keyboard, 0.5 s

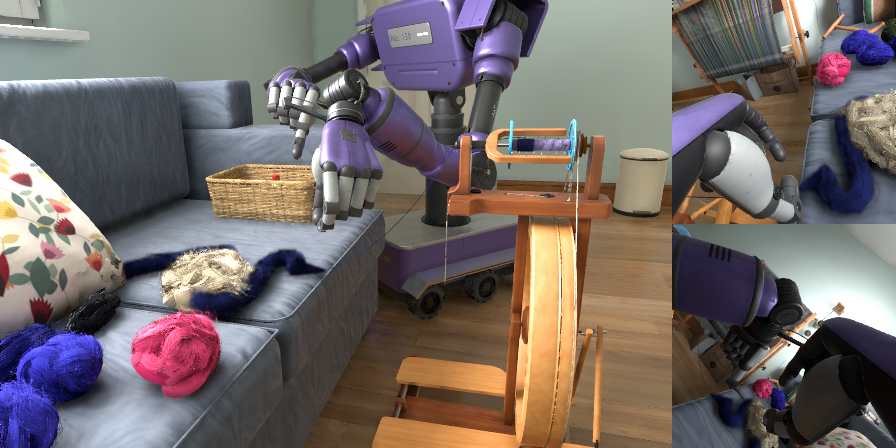R -104 168 1283, -13 74 -66, 19 -64 -75, 27, tips 26 45 217, 27 120 219, 11 76 129, -17 71 116, -37 68 104. L -45 316 1002, -25 96 -10, -20 4 98, 14, tips 29 -53 196, 30 -111 198, 11 -76 130, -17 -70 116, -38 -68 104. Camera 885, -1 29 96, 100 4 0

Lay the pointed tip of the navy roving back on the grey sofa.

R> d15 r41 w65 L> a51 f5 w23 k8 e14 l5 x10 thumb 0 -2 0 index 2 5 1
